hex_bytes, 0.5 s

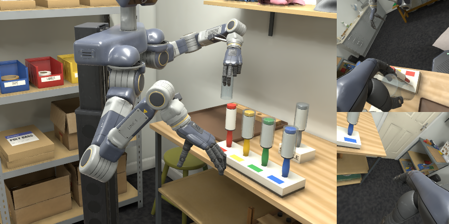R 95 514 978, 0 100 0, 98 0 -19, 96, tips 15 -12 123, 21 106 124, 4 106 125, -13 107 122, -28 104 102. L 254 431 1586, 0 100 1, 22 -1 97, 44, tips 15 -15 125, 24 -74 126, 6 -74 126, -10 -43 56, -22 -41 51. Base. Camera 731, 0 34 94, 100 -1 0

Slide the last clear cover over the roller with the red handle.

7FB8008028008008000008008008008008008008008008008008008008008008006C53A9636800800800B24800800800800800800800800800800800800800800800800800800
